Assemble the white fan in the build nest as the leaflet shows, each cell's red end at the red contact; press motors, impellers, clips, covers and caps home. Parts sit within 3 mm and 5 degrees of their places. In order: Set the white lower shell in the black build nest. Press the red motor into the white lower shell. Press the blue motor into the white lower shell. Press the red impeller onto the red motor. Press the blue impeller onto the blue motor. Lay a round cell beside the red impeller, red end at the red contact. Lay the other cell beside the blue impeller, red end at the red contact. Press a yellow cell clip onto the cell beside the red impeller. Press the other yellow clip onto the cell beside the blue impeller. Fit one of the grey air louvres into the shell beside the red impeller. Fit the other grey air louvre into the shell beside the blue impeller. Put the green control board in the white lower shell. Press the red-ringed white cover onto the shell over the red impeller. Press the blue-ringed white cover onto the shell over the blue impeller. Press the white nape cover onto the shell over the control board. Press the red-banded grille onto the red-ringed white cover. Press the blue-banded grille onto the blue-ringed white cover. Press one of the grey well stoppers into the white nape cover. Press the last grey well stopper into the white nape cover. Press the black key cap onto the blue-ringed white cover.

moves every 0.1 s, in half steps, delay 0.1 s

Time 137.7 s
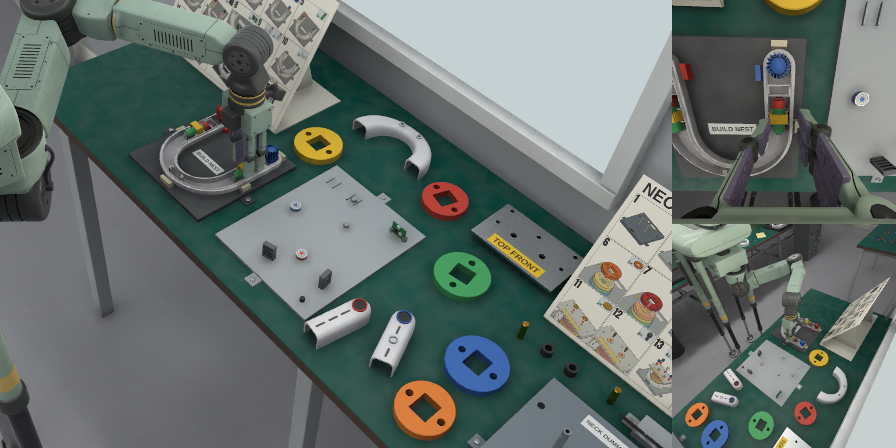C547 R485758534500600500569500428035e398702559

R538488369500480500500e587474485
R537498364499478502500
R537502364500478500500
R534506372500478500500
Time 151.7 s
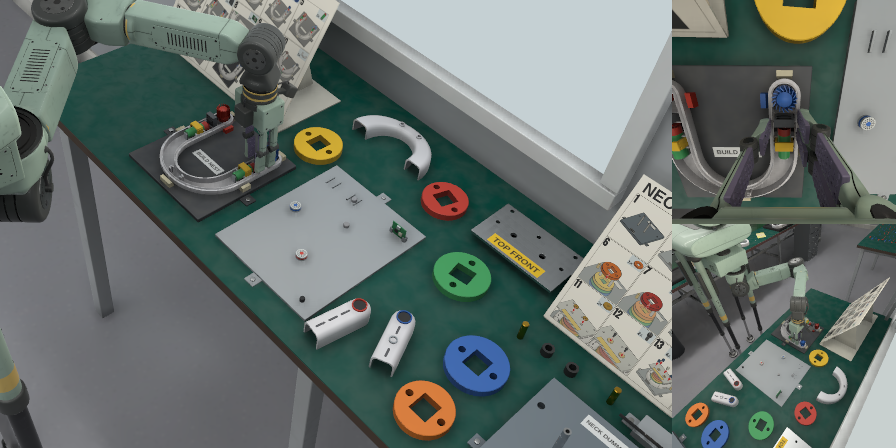C547 R490761542500600500568500427033e402706560

R510446495500500500503
R546440474
R587456449500500500504
R615476436
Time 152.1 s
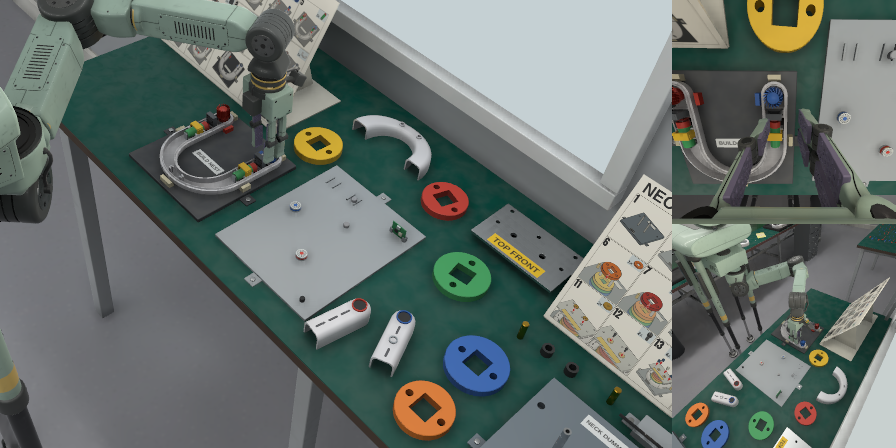C547 R497752539500600500568500427037e406702559

R621490432500500500503
R624498429
R624502429e629506445
R624502429e624510435
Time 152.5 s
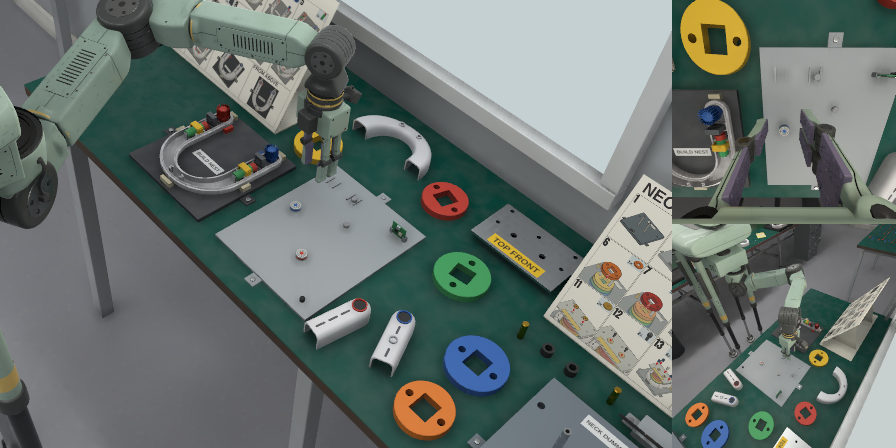C547 R522749524499600500568500427041e433699551

R624504430
R626512429
R616522434501500498503
R586542451
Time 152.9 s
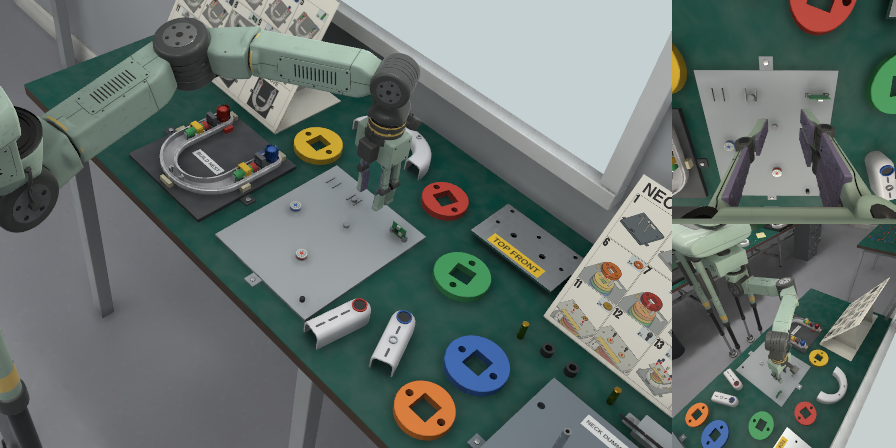C547 R548751509499600499568500427041e459701535

R555554471
R526544488
R509522499
hold
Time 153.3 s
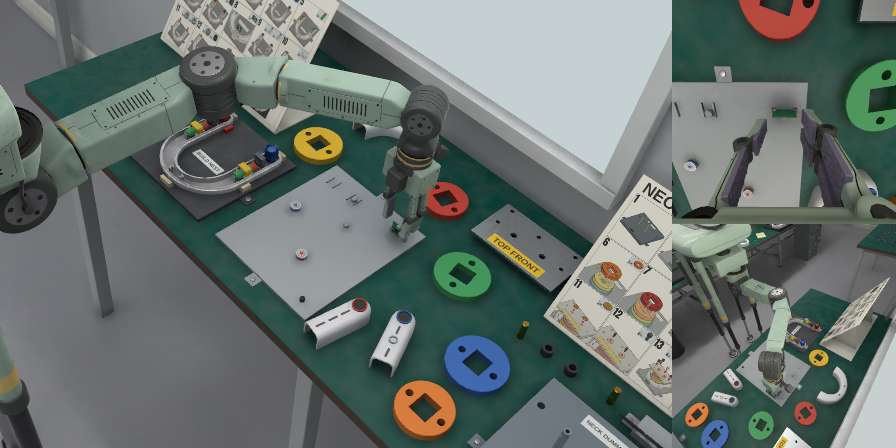C547 R558759504499600500568500427044e470706523

hold
R500502500
hold
R500502500
R500510500503498497500
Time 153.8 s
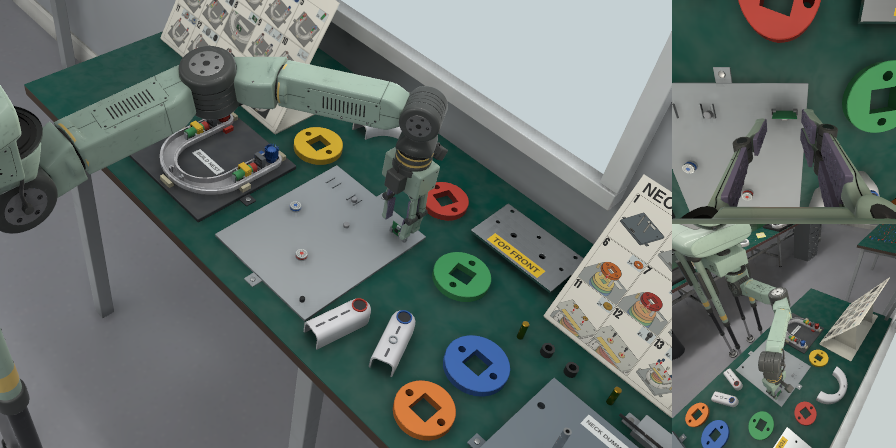C547 R558759504500600500568500427044e470706524

R500520500504498495500
R500522500504498495500
R500516500501500498484
R500508500
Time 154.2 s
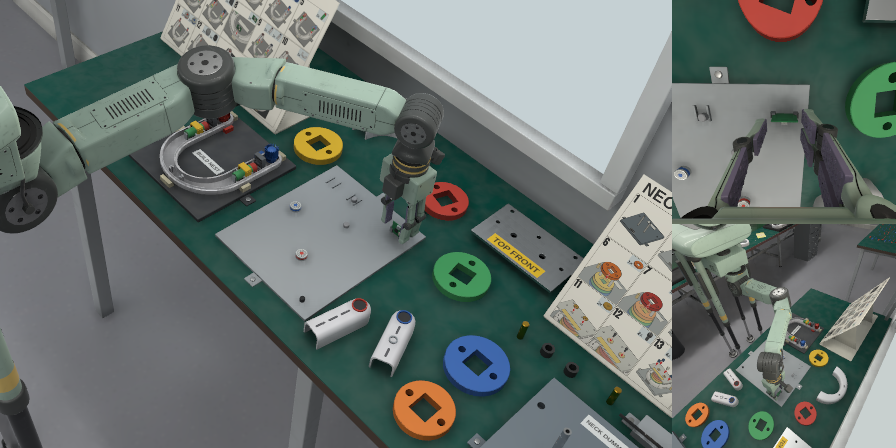C547 R558762504502600502569500427044e469707525

R500502500500502500500
hold
hold
hold
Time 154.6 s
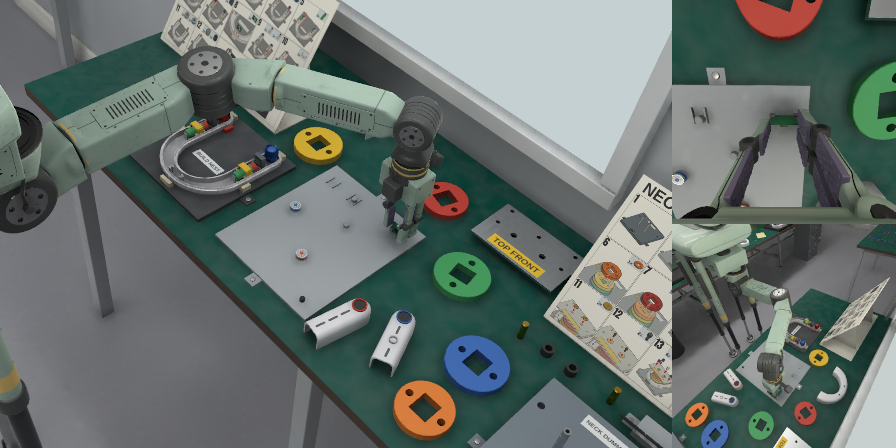C547 R558764504503600502568500427034e469708526

R500500500500500500492
hold
hold
R496472500
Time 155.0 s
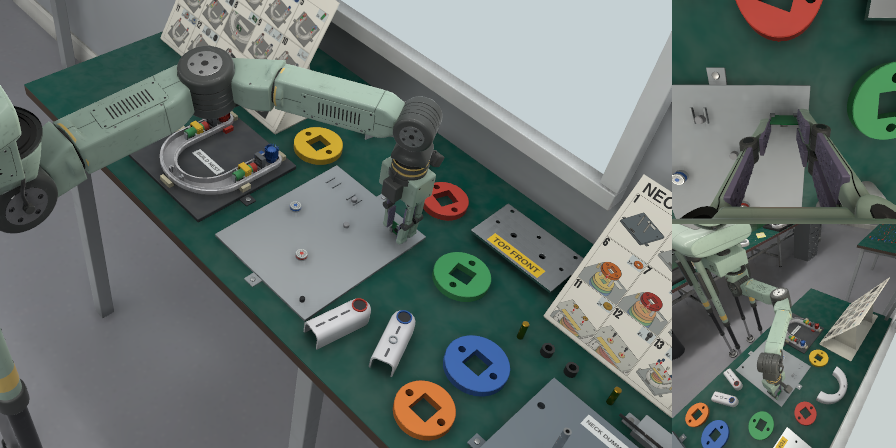C547 R558764504503600502568500427033e469708526

R483448505
R441442516
R400456527499500502500
R374476537
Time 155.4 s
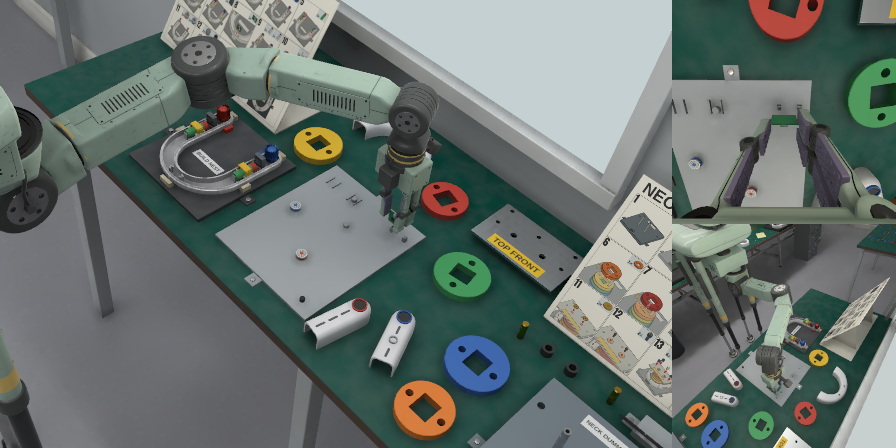C547 R553756505503600503568500427033e465703529

R363490537
R361498536
R361500536e382502565
R363500537496500505500e380504554
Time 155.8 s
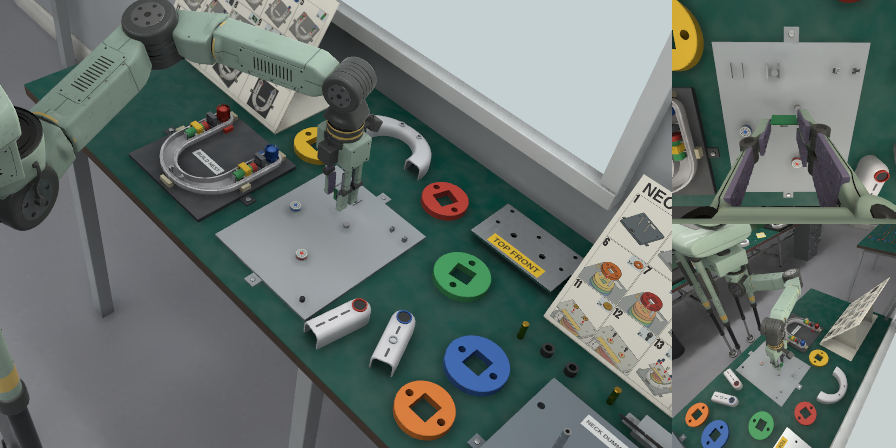C547 R526752512503600503568499427033e441699547

R363502537e373504545
R361502536e368506534
R361502536499500504500
R363500535
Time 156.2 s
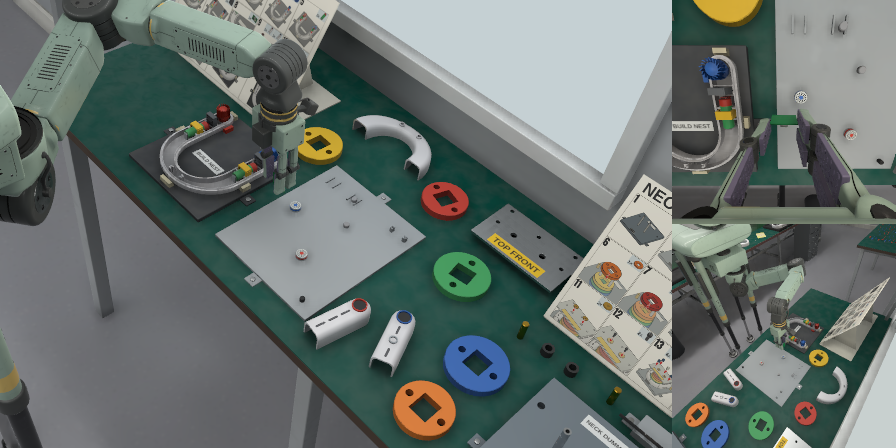C547 R500752519502600501568499427033e414700557

R361500536499500504500
R363502537
R367508536
R392518528e383536476
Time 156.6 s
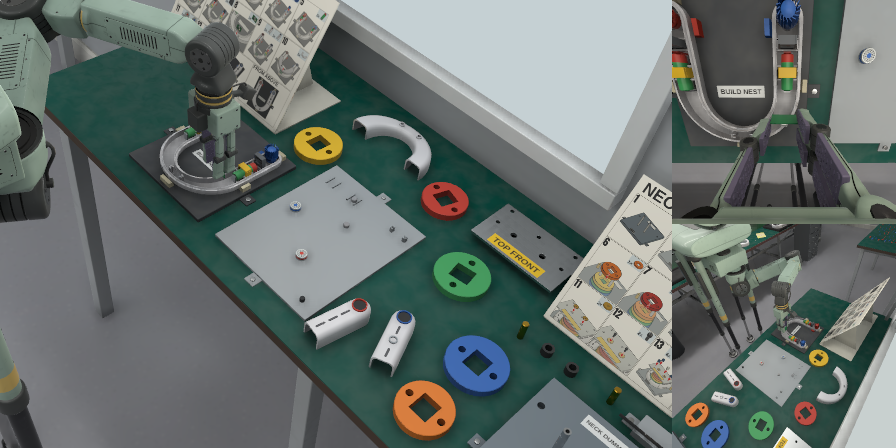C547 R468752527502600501568500427033e383702558

R418528521499500504500
R457522512
R483512505
R498504499
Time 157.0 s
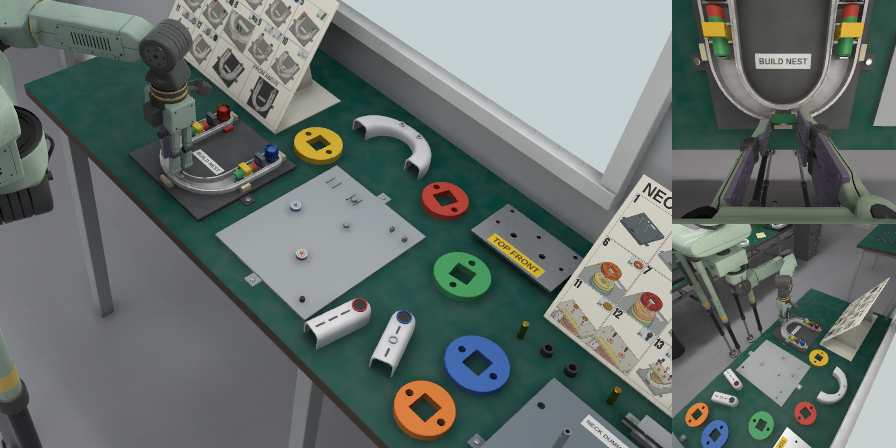C547 R451757532500600500568500427033e364709553

R500502500
hold
hold
R500500500497498501500
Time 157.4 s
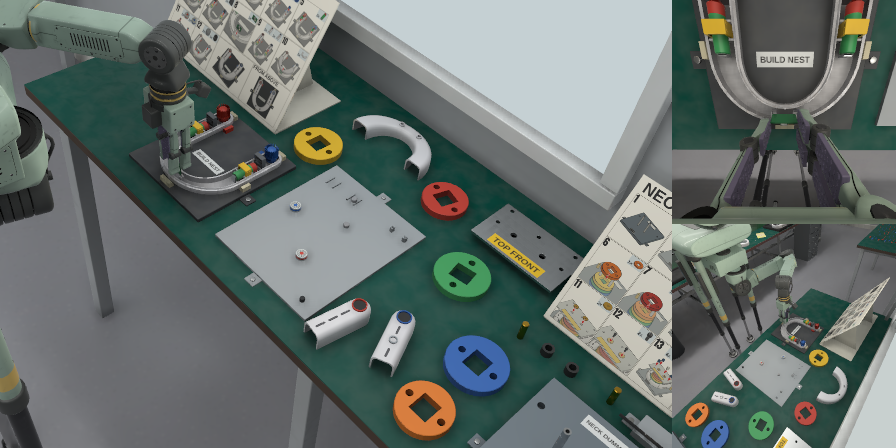C547 R451757532500600500568500427033e364709553

R502502501495498502500
R502508501
R500516500
R500520500
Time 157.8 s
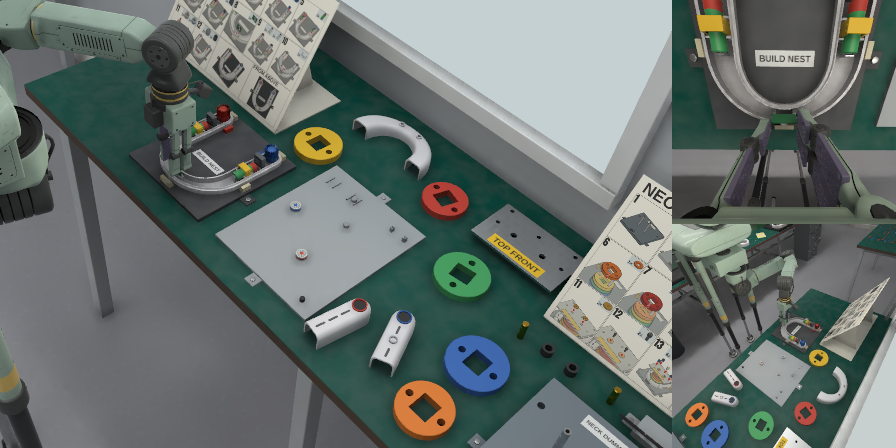C547 R451758532499600498569499427033e364709553

R500518500
R500510500
R500504500
hold
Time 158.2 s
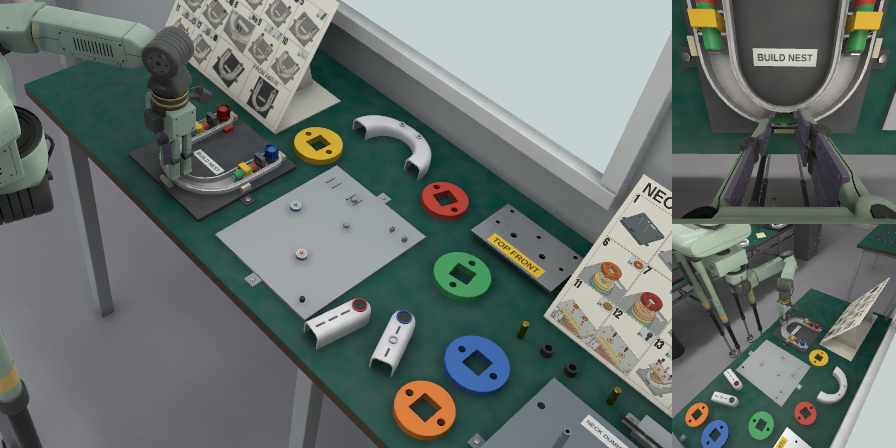C547 R451761532499600498569499427033e364711554

hold
R500504500500500500510
hold
hold
hold
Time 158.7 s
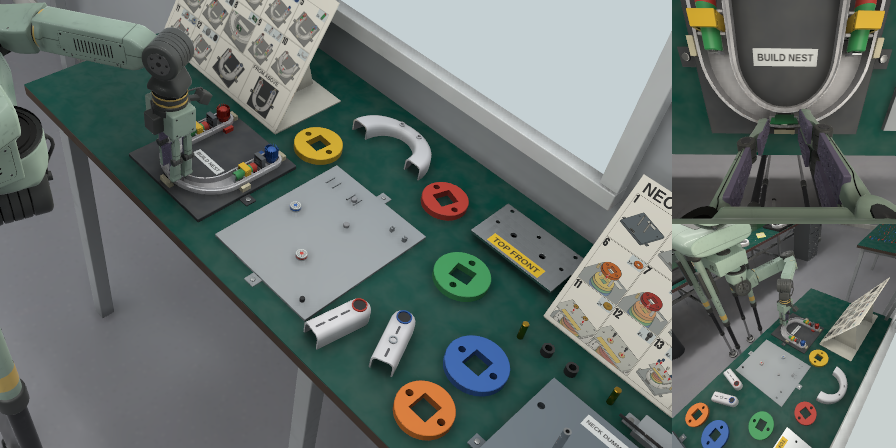C547 R451761532499600498569500427037e364711554

hold
hold
hold
R503476499
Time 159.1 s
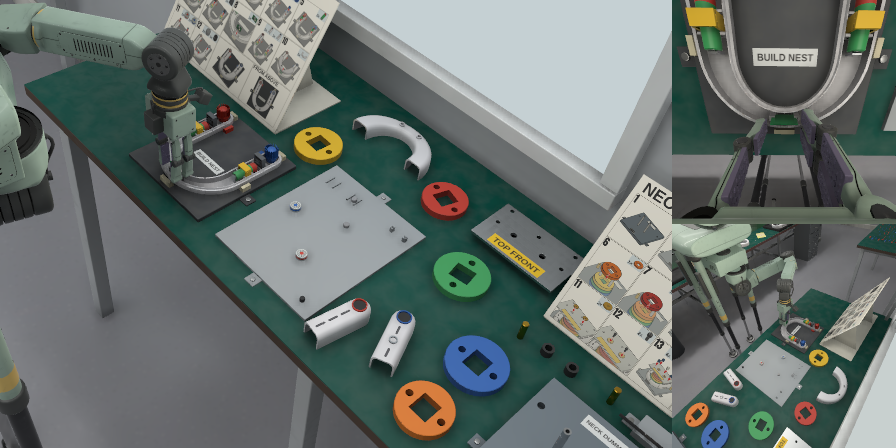C547 R451761532499600498569500427043e364711554

R510452491500500500503
R537450463500502500500
R568466431500504500506
R588484413500506500500
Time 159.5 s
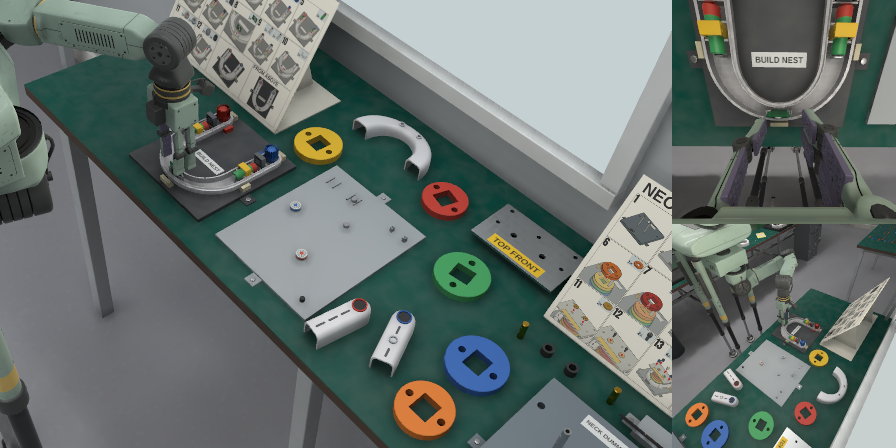C547 R454754529499600498568499427046e369706555

R594494407500506500503
R592498406501504498500e644472504
R595500405501504498503
R595500405501506498500
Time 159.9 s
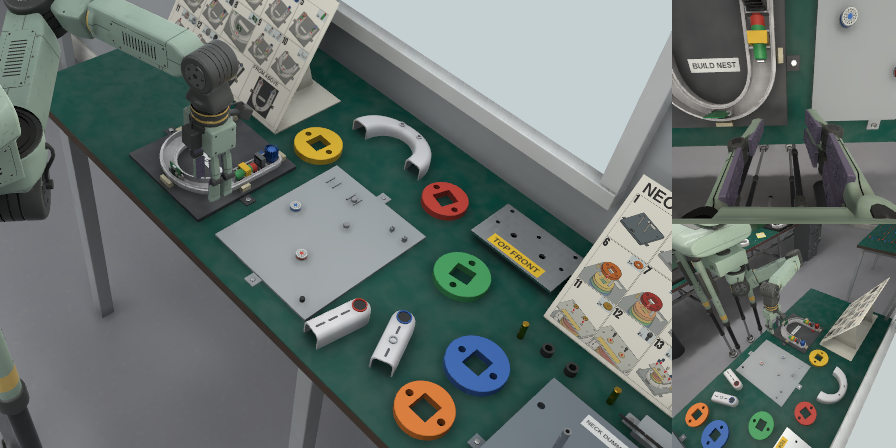C547 R470752513498600499566500425052e397698558

R595500405499508497504
R594500407499506497500
R595502405499506497504
R594502407501506498500e627496440
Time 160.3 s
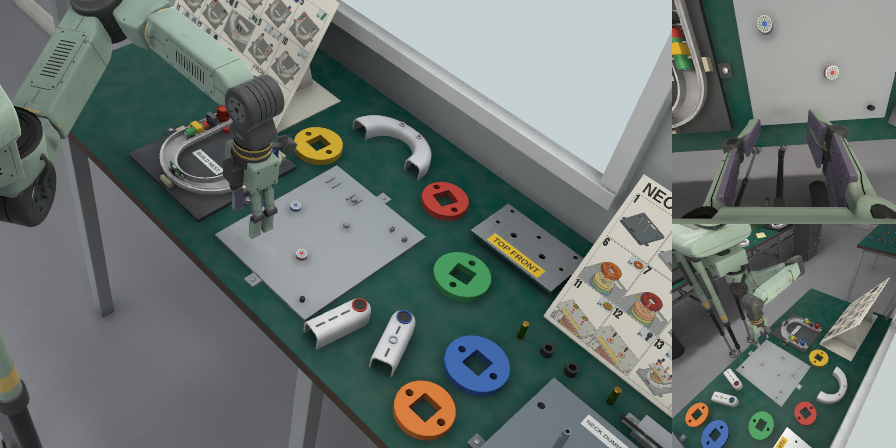C547 R492752490499600499562500422059e426693552

R593500409501506498500e616502434
R597500406499506497500e611504426
R597504406499506497500e602506420
R591508410501506498500e592510417
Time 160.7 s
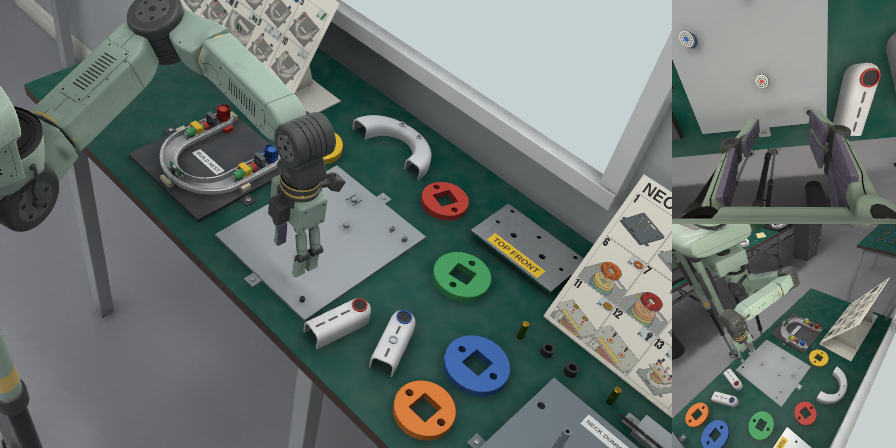C547 R512752470499600500559500419063e452692537

R587516415
R570530432501504498500
R548542456
R524534481
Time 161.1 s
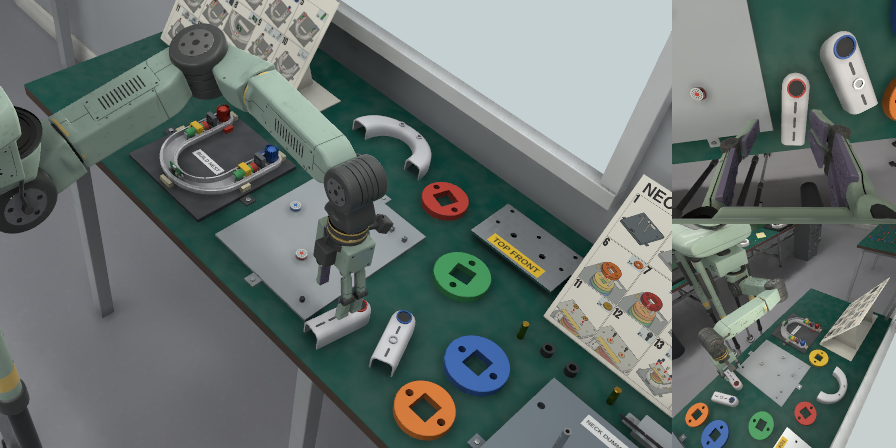C547 R528754454499600500556501417063e469695520

R508518496
R502504501499500497500
hold
hold
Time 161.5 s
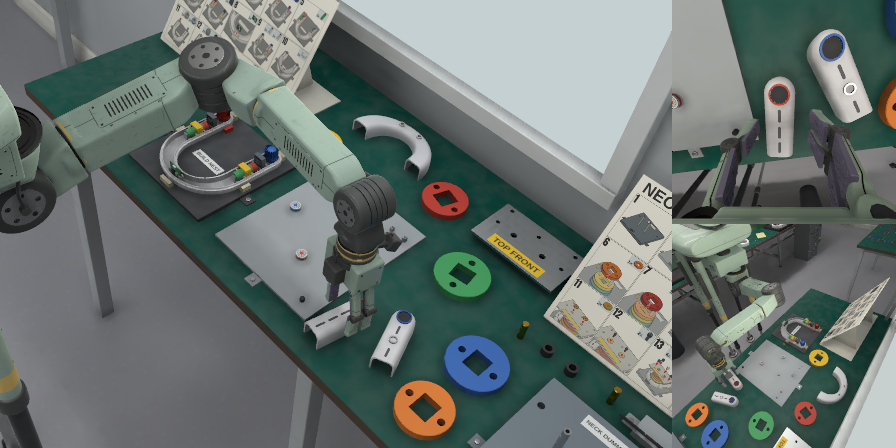C547 R532759450499600500555501417063e472697517

hold
R500516500
R500532500500498500500
R500538500
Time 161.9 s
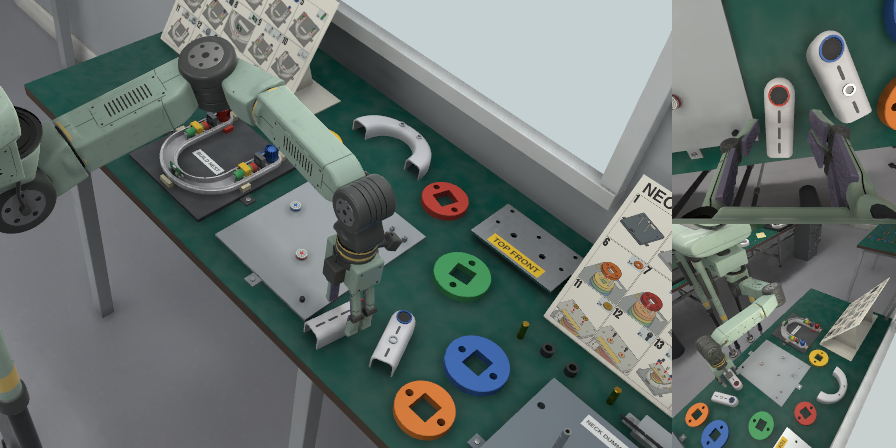C547 R532759450500600500555500417063e472698517

R500530500
R500522500
R500516500500500500487
R500508500500502500500
